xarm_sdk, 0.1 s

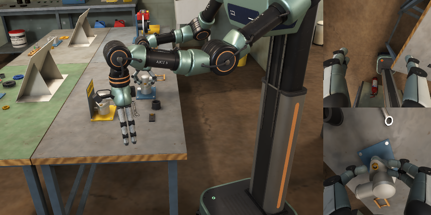R 420 -487 77, 0 0 -100, 81 -59 0, 40, tips 0 -29 129, 12 29 131, -12 28 131. L 657 237 258, 0 0 -100, 0 -100 0, 126, tips 0 75 145, 12 -74 147, -12 -74 147. Base. Camera 769 1051 745, -25 -85 -46, -95 30 -4
right.set_servo_cartesian([419.5, -487.1, 77.1, 180.0, 0.1, 53.6])
right.set_gripper_position(270)
right.move_thumb(0.0, -29.0, 128.9)
right.move_index(11.5, 28.6, 130.6)
right.move_middle(-11.5, 27.7, 130.7)
left.set_servo_cartesian([656.7, 237.3, 257.9, -179.9, 0.1, 0.0])
left.set_gripper_position(850)
left.move_thumb(0.0, 75.1, 145.4)
left.move_index(11.5, -74.1, 146.5)
left.move_middle(-11.5, -74.1, 146.5)
base.move(0.0, 0.0, 0.0)

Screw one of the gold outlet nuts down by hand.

right.set_servo_cartesian([420.9, -489.2, 77.0, 180.0, 0.0, 53.2])
right.move_thumb(0.0, -29.0, 129.0)
right.move_index(11.5, 28.5, 130.7)
right.move_middle(-11.5, 27.8, 130.6)
left.set_servo_cartesian([656.5, 237.3, 258.0, -180.0, 0.1, 0.0])
base.move(-0.1, 0.2, 0.0)
